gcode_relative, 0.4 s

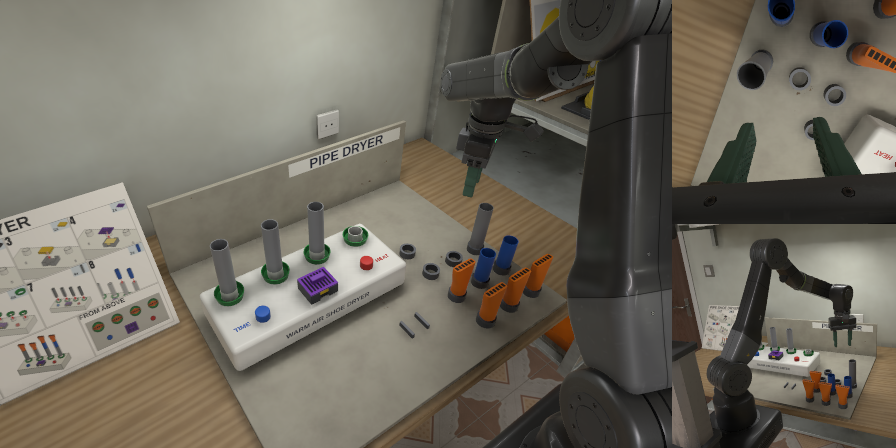R 529 -259 213, 0 1 -100, -50 87 1, 50. Base. Camera 44 415 743, 64 -43 -63, -56 -83 0

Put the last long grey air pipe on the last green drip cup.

G91 G1 X-14.8 Y-41.3 Z-32.8
